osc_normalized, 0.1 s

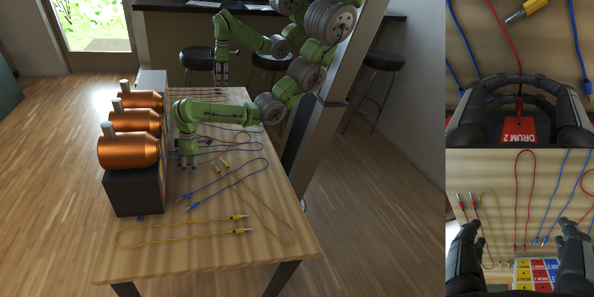R 353 -163 188, 0 0 -100, 0 100 0, 126, tips 18 -74 147, 18 74 147, -18 74 147, -18 -74 147. L 525 286 22, 2 0 -100, -1 100 0, 0, tips 19 7 130, 18 -4 130, -18 -11 129, -18 11 129. Base. Camera 515 921 672, -14 -74 -66, -99 13 6

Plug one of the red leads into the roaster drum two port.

[0.000, 0.000, 0.000, 0.000, 0.000, 0.000, -1.00, 0.000, 0.000, 0.000, 0.000, 0.000, 0.000, 0.000, 0.000, 0.000, 0.000, 0.000, 0.000, 0.011, 0.000, 0.004, 0.000, 0.000, 0.000, 0.99, 0.000, 0.000, 0.000, 0.000, 0.000, 0.000, 0.000, 0.000, 0.000, 0.000, 0.000, 0.000, 0.000, 0.000, 0.000]
